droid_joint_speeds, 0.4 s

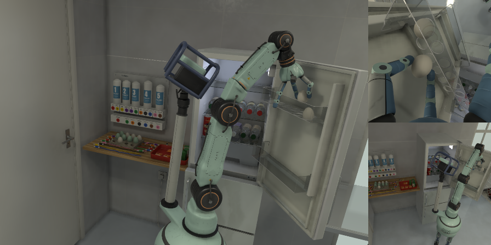R joints 18 -3 39 0 110 -124, 343 -102 708, 46 -17 -87, -21 93 -29, 96, tips 0 -44 147, 97 56 127, -8 8 148. Torso joints 317. Base. Camera -654 -833 925, 49 81 -31, 86 -50 7

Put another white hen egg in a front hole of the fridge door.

[0.00, -0.03, 0.23, 0.00, 0.04, -0.01, 0.43, 0.000, 0.000, 0.000, 0.000, 0.000, 0.000, 0.000, 0.000, 0.000, 0.000, 0.000, 0.000, 0.000]
